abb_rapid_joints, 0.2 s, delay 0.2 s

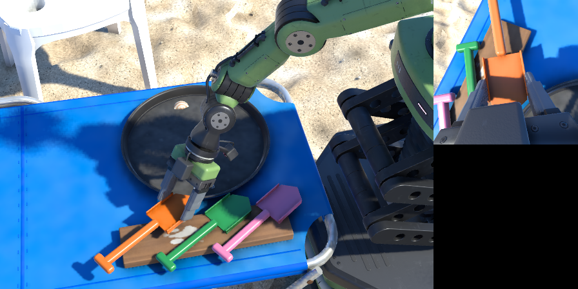R joints 18 108 -1 46 -26 3 -42, 553 -48 367, 47 29 -83, 52 -86 0, 61. Torso joints 17. Camera 660 782 1544, -15 -63 -76, -97 23 0
MoveAbsJ [18.4,107.6,-1.0,45.6,-25.8,2.9,-42.3], vmax, fine, tool0;
g_MoveTo 61.4;
Set_torso [16.7];

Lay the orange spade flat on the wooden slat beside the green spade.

MoveAbsJ [18.6,110.0,-0.6,42.1,-25.6,3.8,-42.1], vmax, fine, tool0;
g_MoveTo 51.6;
